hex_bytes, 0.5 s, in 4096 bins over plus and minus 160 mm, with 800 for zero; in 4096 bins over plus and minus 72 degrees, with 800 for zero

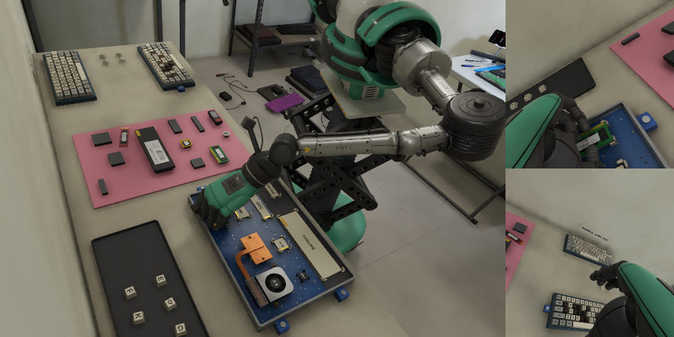R -89 330 1023, 0 100 0, -99 0 -16, 96, tips 15 -12 123, 21 106 124, 4 106 125, -13 107 122, -28 104 102. L -2 595 495, -10 98 14, 87 2 49, 10, tips 17 -29 106, 18 -64 107, 6 -43 74, -10 -40 66, -21 -39 59. Base. Camera 620, 9 67 73, 99 -14 0

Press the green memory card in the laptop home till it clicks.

8008008008008008000008008008008008008008008008008008008008008008007908157E07E3702800F658057AF804807841806800800800800800800800800800800800800
